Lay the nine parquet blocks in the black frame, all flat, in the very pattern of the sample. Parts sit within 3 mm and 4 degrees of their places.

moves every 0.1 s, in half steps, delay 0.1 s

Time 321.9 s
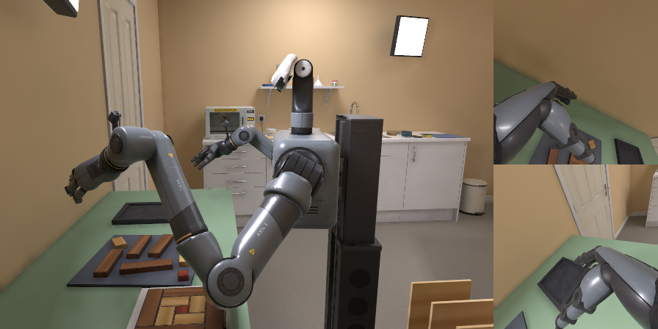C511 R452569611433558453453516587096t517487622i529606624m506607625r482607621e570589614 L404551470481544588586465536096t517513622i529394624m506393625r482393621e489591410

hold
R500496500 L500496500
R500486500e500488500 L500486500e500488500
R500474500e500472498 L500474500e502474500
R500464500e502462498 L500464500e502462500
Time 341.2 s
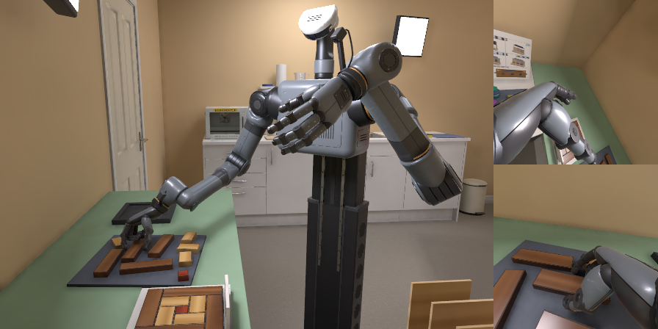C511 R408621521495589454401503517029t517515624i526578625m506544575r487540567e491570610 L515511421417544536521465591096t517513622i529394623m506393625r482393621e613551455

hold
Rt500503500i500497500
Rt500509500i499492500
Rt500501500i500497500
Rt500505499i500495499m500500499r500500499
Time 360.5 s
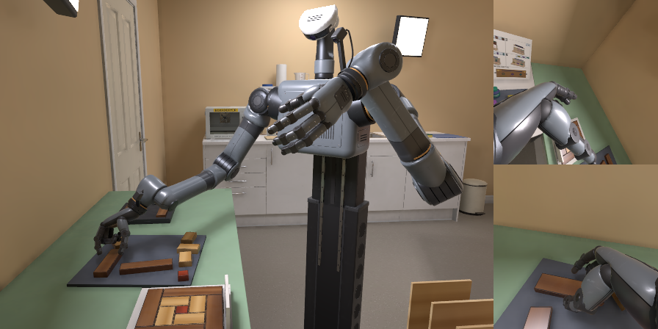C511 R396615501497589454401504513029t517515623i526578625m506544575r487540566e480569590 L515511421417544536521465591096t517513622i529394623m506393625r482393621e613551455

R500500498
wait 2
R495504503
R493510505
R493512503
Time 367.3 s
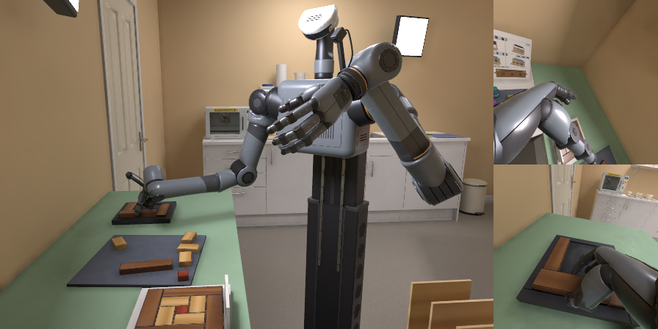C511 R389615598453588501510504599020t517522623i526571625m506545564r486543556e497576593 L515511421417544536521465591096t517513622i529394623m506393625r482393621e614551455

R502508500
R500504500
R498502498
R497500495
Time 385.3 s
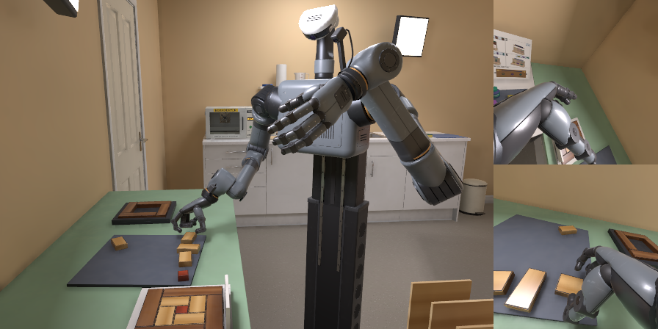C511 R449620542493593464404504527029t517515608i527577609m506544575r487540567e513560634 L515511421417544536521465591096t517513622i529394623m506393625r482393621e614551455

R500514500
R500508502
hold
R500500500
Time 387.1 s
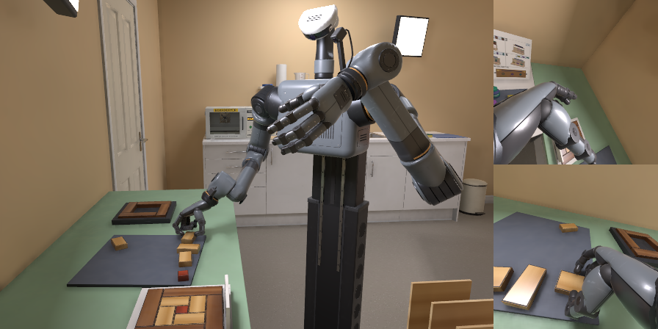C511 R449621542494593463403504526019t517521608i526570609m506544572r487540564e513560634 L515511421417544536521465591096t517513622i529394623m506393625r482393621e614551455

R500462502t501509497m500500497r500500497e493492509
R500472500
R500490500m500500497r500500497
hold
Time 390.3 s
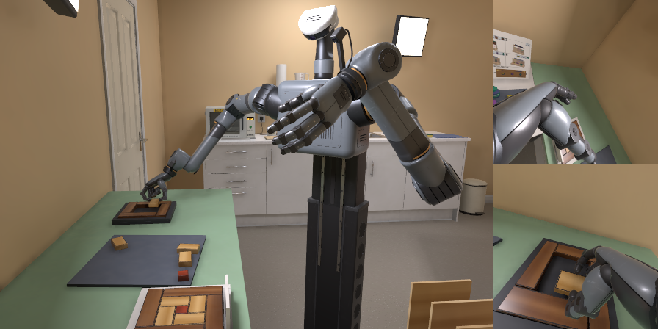C511 R400615621502593463401506509020t517521608i526570609m506545563r486543557e491514652 L515511421417544536521465591096t517513622i529394623m506393625r482393621e613551455

R500504500502498500500
R500510500
R500512500
R500516500
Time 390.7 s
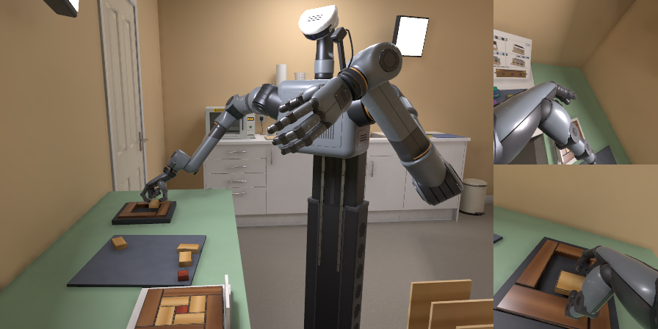C511 R400616621503593464400506508020t517521608i526570609m506545563r486543557e491514652 L515511421417544536521465591096t517513622i529394623m506393625r482393621e613551455

R502516500
R504512503
R505510505
R504508503
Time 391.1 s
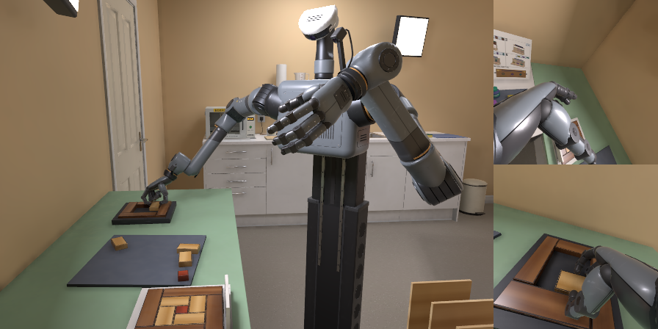C511 R400619622503593464400506508020t517521608i526570609m506545563r486543557e491518651 L515511421417544536521465591096t517513622i529394623m506393625r482393621e613551455

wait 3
Rt501505499i500495498
Rt500499500i500499500
Ri500501500
Rt500498500i500502500
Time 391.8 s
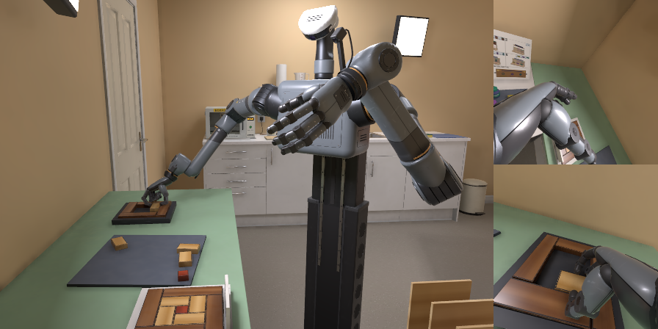C511 R401620622503593464400506508020t517521608i526570610m506545563r486543557e491518651 L515511421417544536521465591096t517513622i529394623m506393625r482393621e613551455

Rt500497500i500503500
Rt500497500i500504500m500499504r500499504
Rm500498507r500498506
Rm500498508r500498507
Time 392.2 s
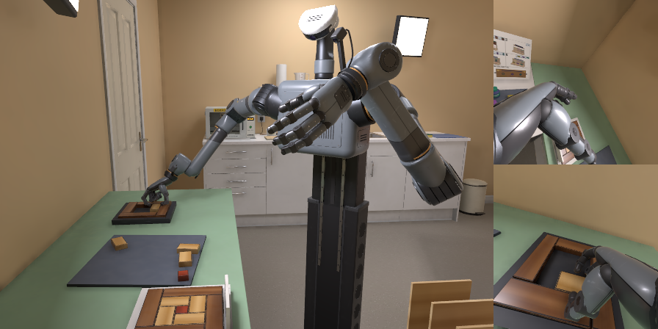C511 R401620622503593464400506508024t517518608i526573610m506545564r487542557e491518651 L515511421417544536521465591096t517513622i529394623m506393625r482393621e613551455

R499492496500498500500t500497500i500503500m500500507r500499505
R497476490m500501505r500500504
R498468471494496499500
R495470449486494500500i500501499r500500502
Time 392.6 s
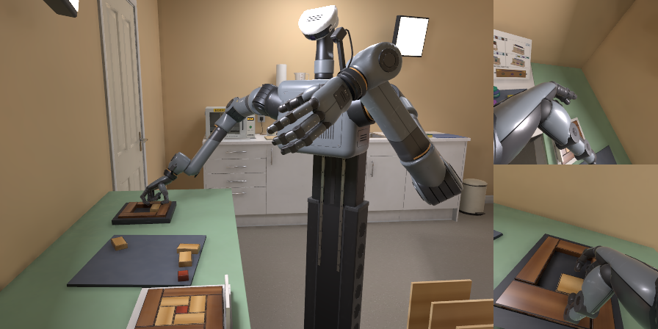C511 R400618621503593464400506507028t517516608i527576610m506543573r487540565e491516652 L515511421417544536521465591096t517513622i529394623m506393625r482393621e613551455

R493476436477494503500m500500501e502520498
R493486440469494502500
R494492445465492501500
R494496447464492501500
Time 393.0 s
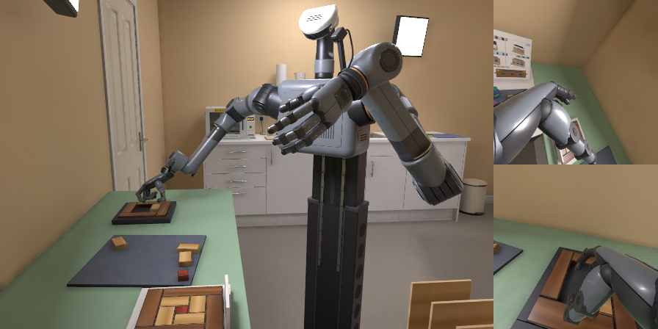C511 R399613608504586450400506502029t517515608i527577609m506544575r487540567e491519651 L515511420417544536521465591096t517513622i529394623m506393625r482393621e614551455

R493496438470492500500
R491496420478488499500
R490496404486484500500
R490496400494484501500
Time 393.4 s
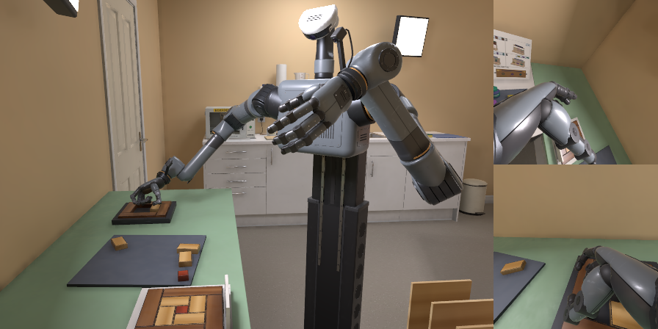C511 R398611593509573432400505493029t517515608i527577609m506544575r487540567e488527648 L515511421417544536521465591096t517513622i529394623m506393625r482393621e614551455

R489498397498482500500
R489502397500482500500
R489504397504482503500
R493506398510482503500
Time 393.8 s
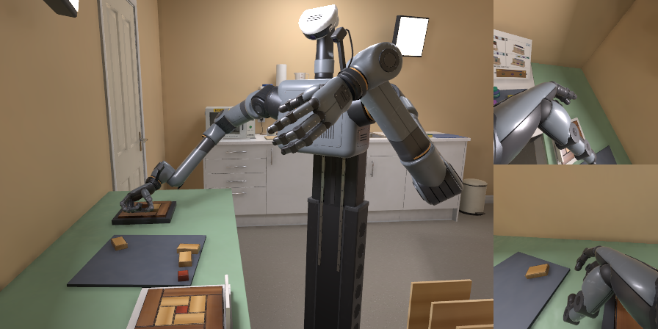C511 R395611571518571432402505480029t517515608i527577609m506544575r487540567e478530640 L515511421417544536521465591096t517513622i529394623m506393625r482393621e614551455

R493504408518484505500
R495504422527488508500
R498506433531490511500
R500506433531488511500
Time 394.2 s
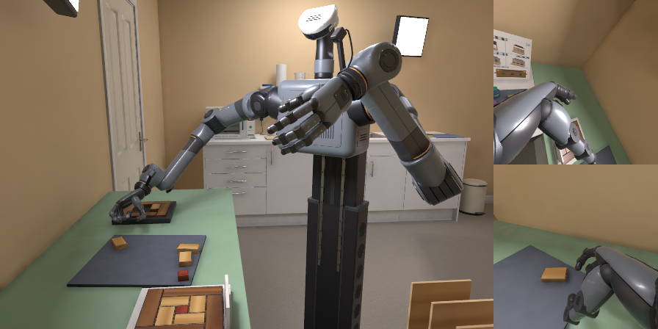C511 R393613552522580444405505469029t517515608i527577609m506544575r487540567e466527630 L515511421417544536521465591096t517513622i529394623m506393625r482393621e614551455

R500510433529490510500
R498514431525490512500
R497516437519490509500
R497514453512494504500
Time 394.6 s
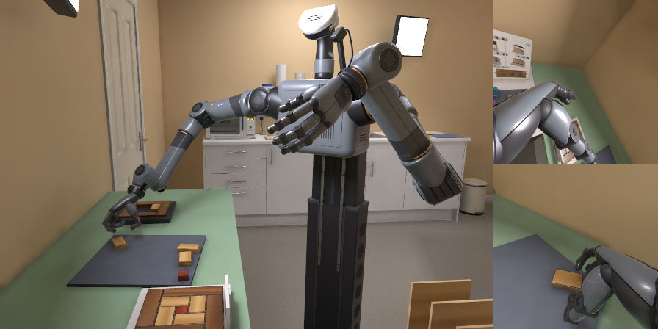C511 R392616539518591463407504464029t517515608i527577609m506544575r487540567e455520617 L515511421417544535521465591096t517513622i529394623m506393625r482393621e614551455

R500510472
R501506490502498500500
hold
hold
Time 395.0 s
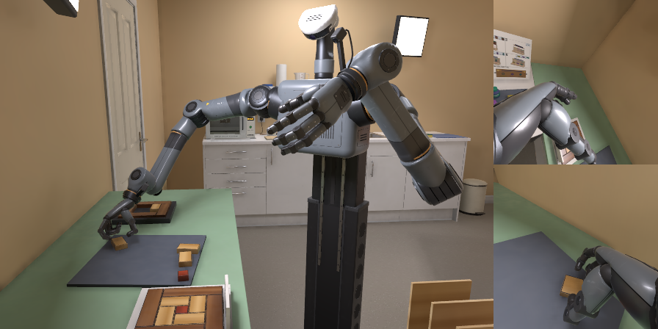C511 R391618532518593468408504461029t517515608i527577609m506544575r487540567e451519610 L515511421417544536521465591096t517513622i529394623m506393625r482393621e614551455

hold
hold
R497506508500502500500
R493510517498504500500
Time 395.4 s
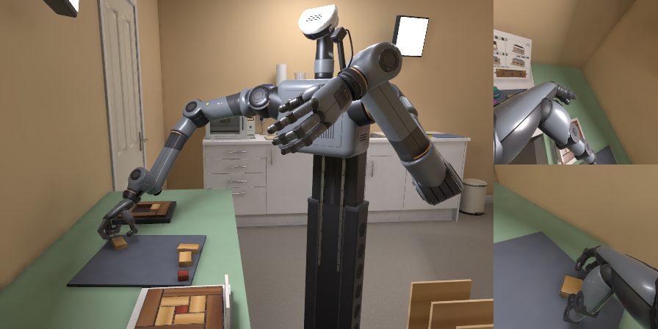C511 R391618533518593468408504461029t517515608i527577609m506544575r487540567e451519610 L515511421417544536521465591096t517513622i529394623m506393625r482393621e614551455

R494512513
R497512506
R500512500
R500510500
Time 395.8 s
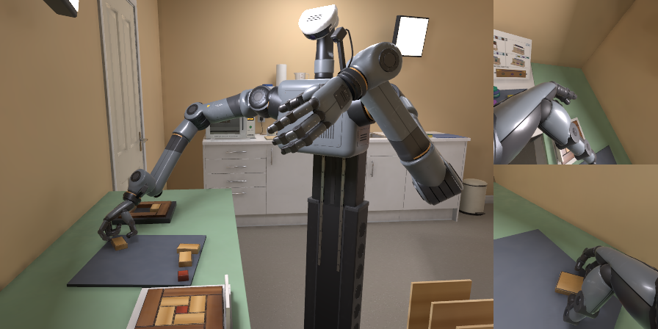C511 R390621535517593467407504462029t517515608i527577609m506544575r487540567e452522611 L515511421417544536521465591096t517513622i529394623m506393625r482393621e614551455

R500508500
hold
hold
Rt501503499i500497500
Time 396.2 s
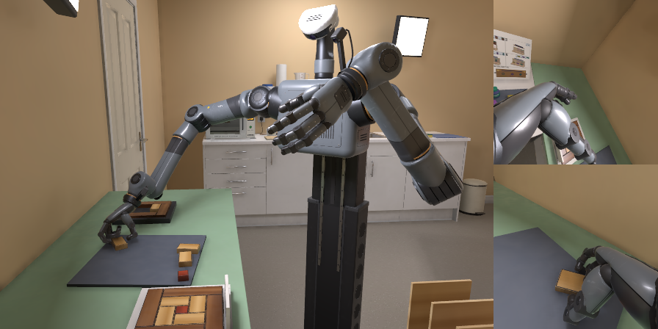C511 R390622535517593467407504462029t517515608i527577609m506544575r487540567e452524610 L515511421417544536521465591096t517513622i529394623m506393625r482393621e614551455

Rt500508499i499492500
Rt501507500i500497500
Rt500503500i500498500m500500499r500500499
Rt500502499i500498499m500500497r500500497
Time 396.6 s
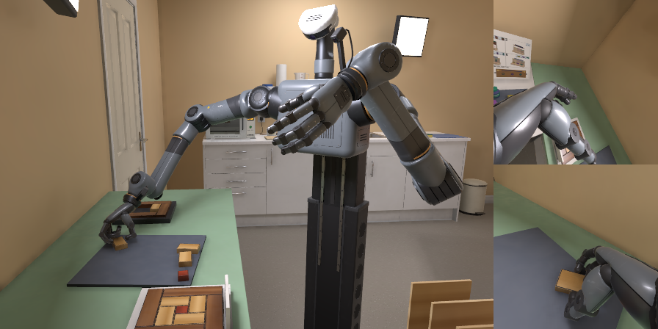C511 R390622535517593467407504462020t517521607i526572609m506544575r487540567e452524611 L515511421417544536521465591096t517513622i529394623m506393625r482393621e614551455

Rt500502499i500497499
Rt500503499i499496499m500500497r500500497
Rt501504500i500495499m500500497r500500497
R502498500t501505499i500494498m500500497r500500497
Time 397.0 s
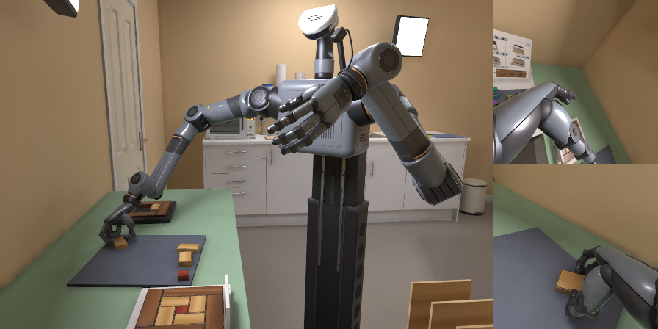C511 R390622535517593467407504462019t517522607i526572608m506544572r487540564e452524611 L515511421417544536521465591096t517513622i529394623m506393625r482393621e614551455

R502492500t501506499i500493498m500500497r500500497
R500482500t501508498i500493498m500500497
R500468500i500492498m500500497r500501498
R500460500t501509497i499491497m500500497r500501498
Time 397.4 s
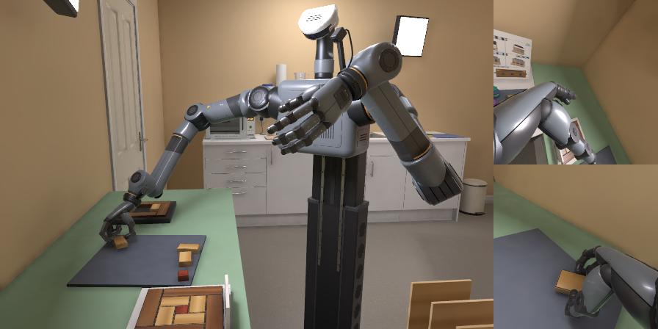C511 R390620535517593467407504462019t517522608i526571609m506544568r487540560e452522611 L515511421417544536521465591096t517513622i529394623m506393625r482393621e614551455

R500472498r500501498
hold
Rm500501498r500501498
hold
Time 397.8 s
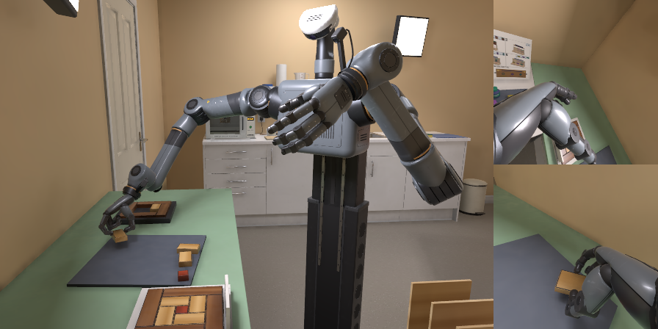C511 R390615535517593467407504463019t517522608i526571609m506544565r487542558e451517612 L515511421417544536521465591096t517513622i529394623m506393625r482393621e614551455

R499498504
R499490518498502500500
R497482536494504497500
R494480552489508494500
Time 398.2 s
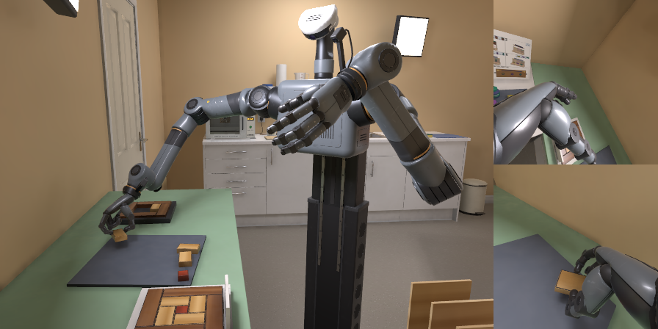C511 R390614536517593467407504463019t517522608i526571609m506545563r486542556e452516613 L515511420417544536521465591096t517513622i529394623m506393625r482393621e614551455

R491482559481510493500
R493484564475510492500
R490488565471512490500
R489490573469514489500
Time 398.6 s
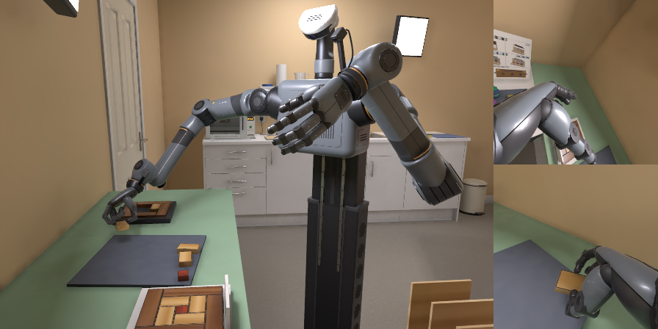C511 R389610547519587454405504468019t517522608i526571609m506545563r486542556e459520624 L515511421417544536521465591096t517513622i529394623m506393625r482393621e614551455

R492490584473516494500e553538550
R492492598482520497500e553524550
R491494604492522499500e544506543
R493498606496522499500e541498538
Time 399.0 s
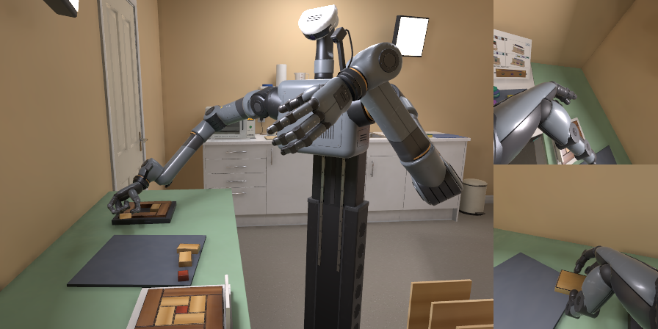C511 R388608564517576437402504478019t517522608i526571609m506545563r486542556e470526635 L515511421417544536521465591096t517513622i529394623m506393625r482393621e613551455

R492502608498522500500e541498534
R494506600506520499500e532494527
R493506588516518500500
R495508574526514500500
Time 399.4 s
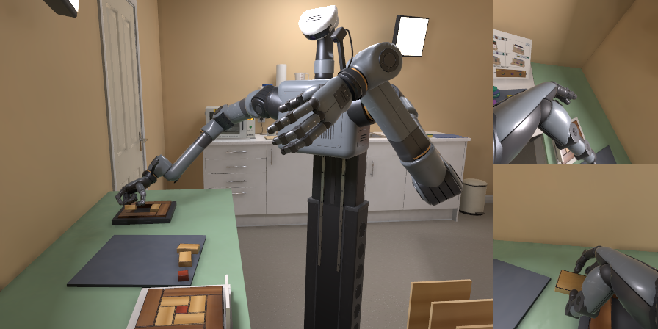C511 R386608586507576435400504494019t517522608i526571609m506545563r486542556e479525642 L515511421417544536521465591096t517513622i529394623m506393625r482393621e613551455

R495508560533510499500
R494510554533508499500
R496516558531508498500
R496520554522508499500
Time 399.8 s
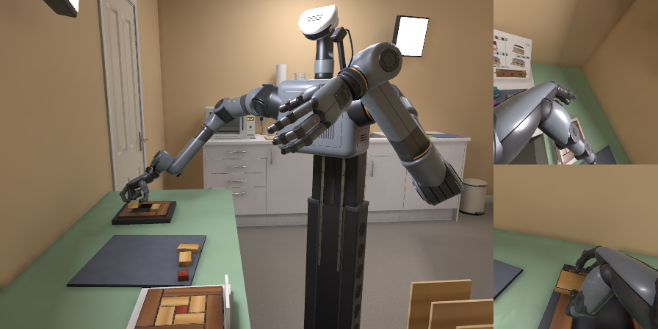C511 R385610601502588453400505504019t517522608i526571609m506545563r486542556e478517644 L515511421417544536521465591096t517513622i529394623m506393625r482393621e613551455

R498522544512506500500
R498514528506504499500
R500506512
hold
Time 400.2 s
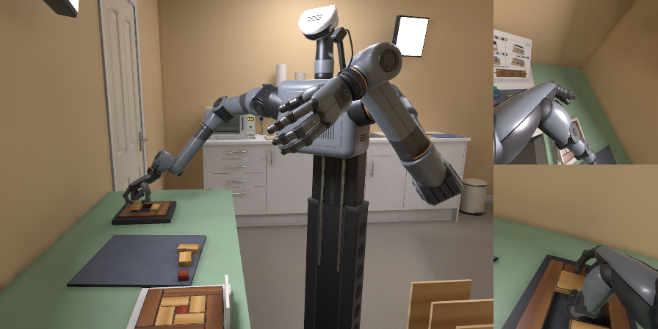C511 R384614611501593463401505509019t517522608i526571609m506545563r486542556e477516644 L515511421417544536521465591096t517513622i529394623m506393625r482393621e613551455

hold
hold
hold
R500506500
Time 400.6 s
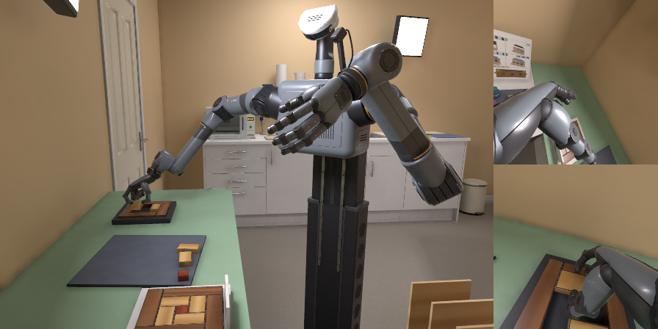C511 R384614611501593463401505509019t517522608i526571609m506545563r486542556e477516644 L515511421417544536521465591096t517513622i529394623m506393625r482393621e613551455

R500512500500500502500
R500516498
R500516498
R499516496
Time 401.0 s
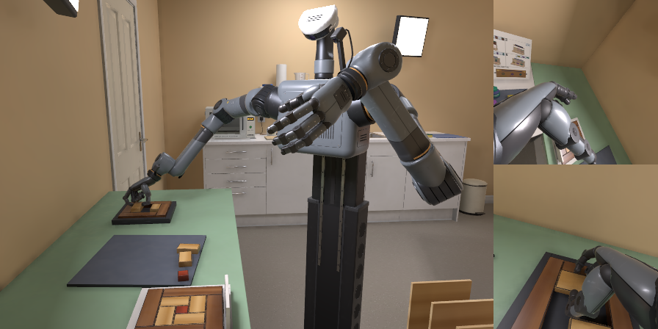C511 R384617611500593463400504509019t517522608i526571609m506545563r486542556e478518643 L515511421417544536521465591096t517513622i529394623m506393625r482393621e613551455

R497514495
R497512495
R498508498
hold
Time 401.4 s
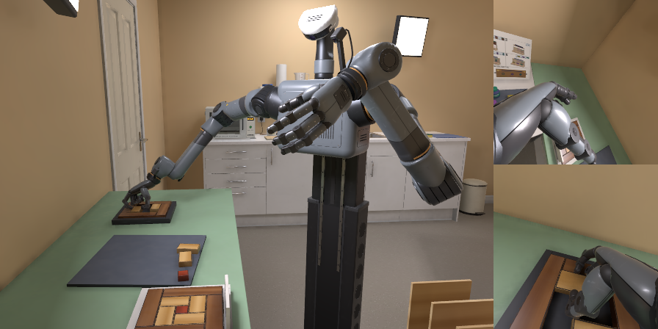C511 R383620611500593463400504509019t517522608i526571609m506545563r486542556e477522642 L515511421417544536521465591096t517513622i529394623m506393625r482393621e613551455

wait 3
R500500498t501505499i499495498
Rt501500500i500499500
Rt500499500i500501500
Rt500498500i500502500
Rt500497500i500503500m500500501r500500501
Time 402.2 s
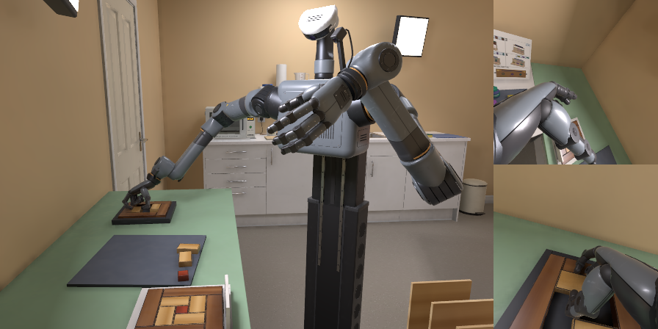C511 R383620611500593463400504509020t517522608i526571609m506545563r486542556e477522642 L515511421417544536521465591096t517513622i529394623m506393625r482393621e613551455

Rt500497500i500503500m500499503r500499503
hold
hold
R503492496t500496500i500504500m500500503r500499502
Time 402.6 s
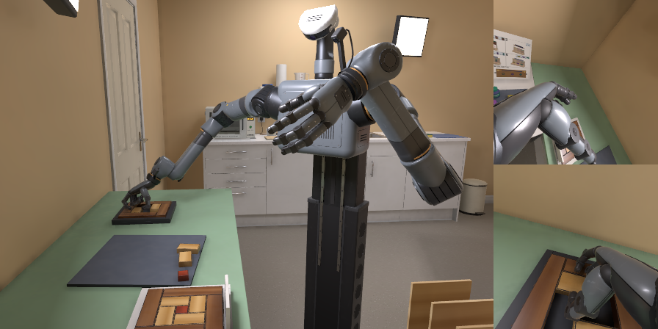C511 R383620610500593463400504509024t517519608i526574609m506544566r487542559e477522642 L515511421417544536521465591096t517513622i529394623m506393625r482393621e614551455

R508476489m500500505r500499504
R520468471496500499500m500500506r500499505
R536470447488498500500m500500505r500500505
R549476430480498501500m500500504
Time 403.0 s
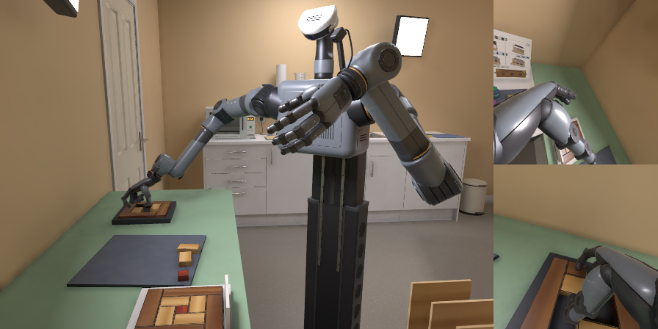C511 R385616607500593462401504509029t517515608i527578609m506544571r487540563e478518644 L515511421417544536521465591096t517513622i529394623m506393625r482393621e613551455

R553482427471500502500r500500502
R553488427465500503500
R551492429461500504500r500500501
R552494423467500503500
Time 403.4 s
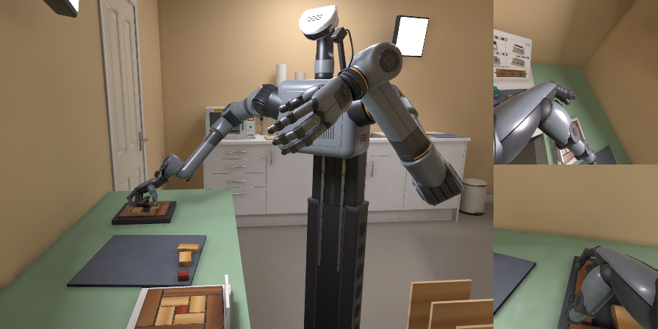C511 R397612591499583445400504508029t517515608i527578609m506544574r487540566e489524649 L515511421417544536521465591096t517513622i529394623m506393625r482393621e613551455

R557496415477498503500
R560496408486498502500
R560498408494498499500
R560500408e516532488
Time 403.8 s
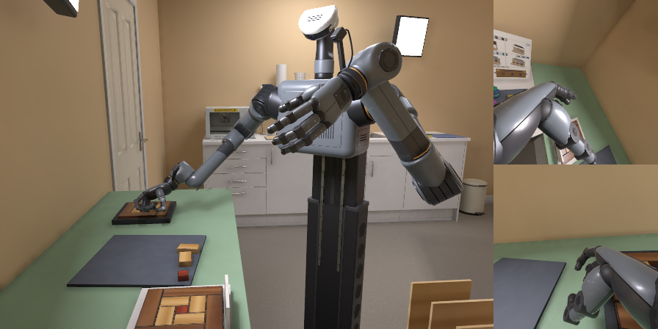C511 R408611572498572430400503506029t517515608i527578609m506544575r487540567e501538648 L515511421417544536521465591096t517513622i529394623m506393625r482393621e613551455

R560500408500496500500e512534484
R562502406e511538477
R560502406500496500500e510542473
R560504406502496498500e502542470
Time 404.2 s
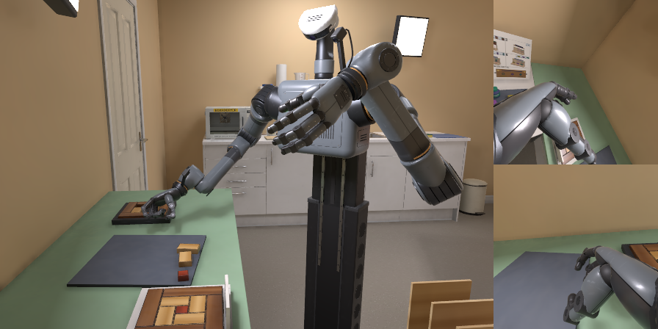C511 R422611551499571430400503505029t517515608i527578609m506544575r487540567e504546645 L515511421417544536521465591096t517513622i529394623m506393625r482393621e614551455

R560506406510496499500e489538466
R558506407520496499500e467532463
R555506413529496498500e448526456
R553506417535496499500e440530443
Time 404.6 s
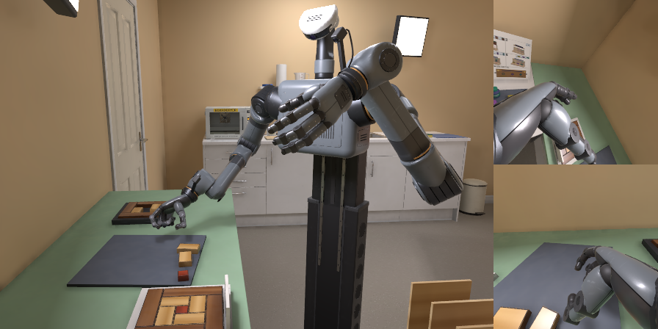C511 R435612531501577436400503502029t517515608i527578609m506544575r487540567e502555637 L515511421417544536521465591096t517513622i529394623m506393625r482393621e613551455

R553508415536496499500e444540423
R552512419533496499500e460544415
R549514424522496499500e478542418
R541516437514496498500e490534432
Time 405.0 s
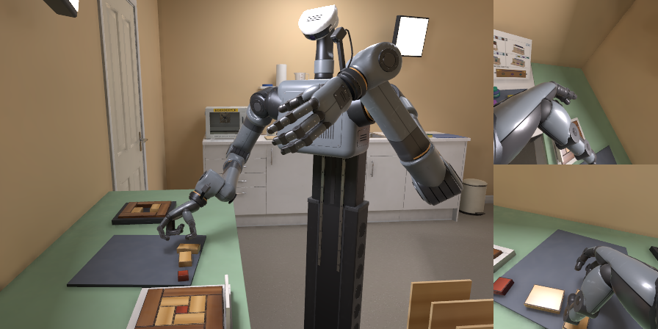C511 R446615514502590457400503501029t517515608i527578609m506544575r487540567e491563621 L515511421417544536521465591096t517513622i529394623m506393625r482393621e613551455

R531514456e499524451
R520510473502500500500e502514472
hold
hold
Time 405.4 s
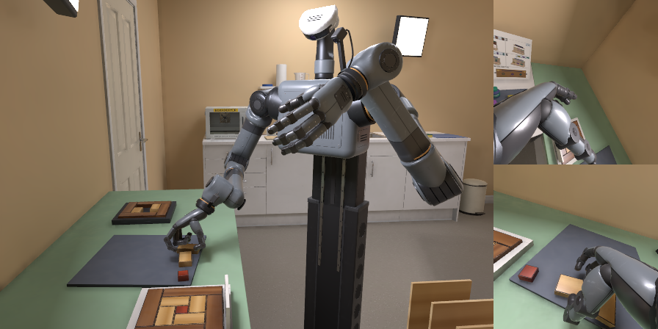C511 R452618503503593463400503500029t517515608i527578609m506544575r487540567e490569610 L515511421417544536521465591096t517513622i529394623m506393625r482393621e613551455

hold
hold
R496512501
R493524503500498498500
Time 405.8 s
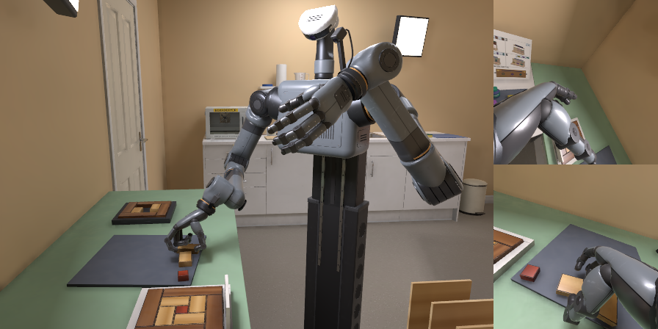C511 R453618503503593463400503500029t517515608i527578609m506544575r487540567e490569610 L515511421417544536521465591096t517513622i529394623m506393625r482393621e613551455

R495524503
R500516502
R502508500
hold
